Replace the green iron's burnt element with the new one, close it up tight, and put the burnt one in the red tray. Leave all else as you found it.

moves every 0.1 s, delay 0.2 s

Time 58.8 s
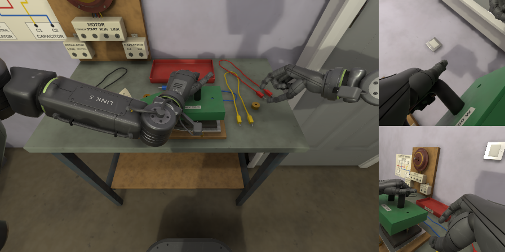C553 R544573337437577507468466588015t513520604i513559605m505537563r492534555l482533550e623546253 L498581353524568569475573437000t557421567i519458564m504460561r490462558l476461554e410544308 E500552

hold
Li500501495
Lm500500495
Ll500500498e495520499
L500499499e490538496
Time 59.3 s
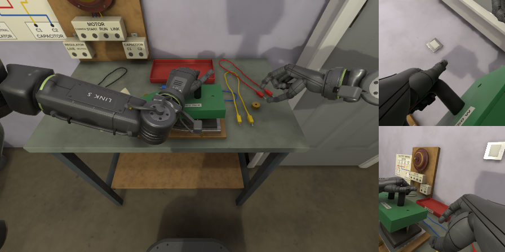C553 R544573337437577507468466588015t513520604i513559605m505537563r492534555l482533550e623546253 L498579353524568570475574437000t557421567i518458563m504460561r490462557l476461554e409543308 E500552

Le490553493
Le492558490
Le494560487
Le498561484
Le502559482
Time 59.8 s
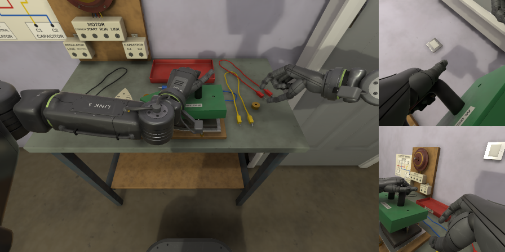C553 R544573337437577507468466588015t513520604i513559605m505537563r492534555l482533550e623546253 L499579353524568569475573437000t557421567i518458563m504460560r490462557l476461554e407558306 E500552

L498499499e507558480
L498496499e509551481
L496487500
L491479503
L479479511501500500500i500501495
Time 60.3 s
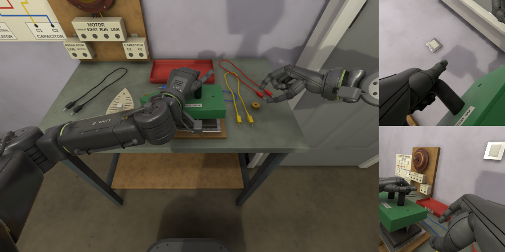C553 R544574337437577507468466588015t513520604i513559605m505537563r492534555l482533550e623546253 L499579353524568569475573437000t557421567i518458563m504460560r490462557l476461554e408582299 E500552

L465485520
L452496528502500500500
L444505533e458487475
L441510535502500501500e461487474
L439512536e466487475
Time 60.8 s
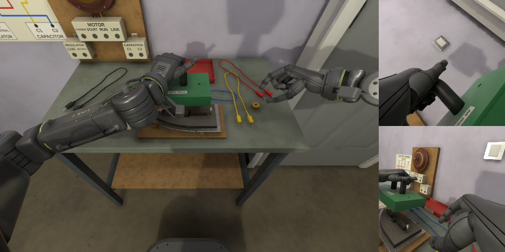C553 R544574337437577507468466588015t513520604i513559605m505537563r492534555l482533550e623546253 L487574360524567570475574438000t557421567i518459563m504460560r490462557l476461554e401581295 E500552

L439512536e471488476
L439512536501500500500e477490479
L439512535502500500500e482491483
L439512535
L440512535502499501500
